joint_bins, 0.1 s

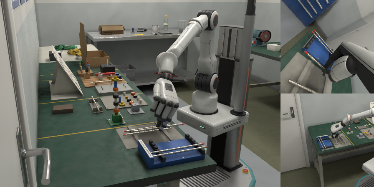R joints -16 2 116 36 33 -100, 595 234 76, 34 -8 -94, 37 93 6, 0, tips 21 54 176, 23 78 178, 9 63 90, -14 60 80, -31 60 72. Torso joints 295. Base. Camera 1304 1076 600, -55 -77 -33, -81 58 0

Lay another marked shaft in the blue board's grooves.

121 131 126 138 121 129 0 128 128 128 128 128 128 128 128 128 128 128 128 128 128 128 128 128 128 128
